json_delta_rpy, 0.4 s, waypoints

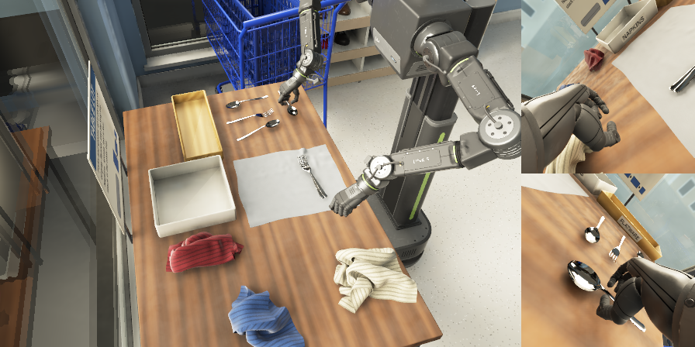R 376 -230 812, 0 0 -100, 100 7 0, 7, tips 14 25 91, 15 54 91, 6 36 63, -8 34 55, -18 33 50. L 391 382 878, 0 0 -100, -100 -1 0, 8, tips 15 -25 90, 15 -54 92, 6 -37 62, -8 -34 55, -18 -32 50. Base. Camera 791 1087 1906, -14 -66 -74, -97 25 -3

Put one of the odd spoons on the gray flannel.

{"right": {"position": {"x": 0.0, "y": 0.2, "z": -2.4}, "grip": 0.05, "thumb": {"thumb_x": 0.0, "thumb_y": 3.5, "thumb_z": 0.0}, "index": {"index_x": 0.0, "index_y": -3.5, "index_z": 0.0}, "middle": {"middle_x": 0.0, "middle_y": 0.0, "middle_z": 0.1}, "ring": {"ring_x": 0.0, "ring_y": 0.0, "ring_z": 0.1}, "little": {"little_x": 0.2, "little_y": 0.0, "little_z": 0.0}}, "left": {"position": {"x": 0.0, "y": 0.1, "z": -0.1}, "thumb": {"thumb_x": 0.5, "thumb_y": -0.3, "thumb_z": 0.0}, "index": {"index_x": 0.1, "index_y": 0.2, "index_z": 0.0}, "middle": {"middle_x": 0.0, "middle_y": -0.1, "middle_z": 0.2}, "ring": {"ring_x": 0.0, "ring_y": -0.1, "ring_z": -0.5}, "little": {"little_x": 0.1, "little_y": -0.3, "little_z": -0.6}}, "base": {"forward": 0.0, "left": 0.1, "turn_left": 0.0}}
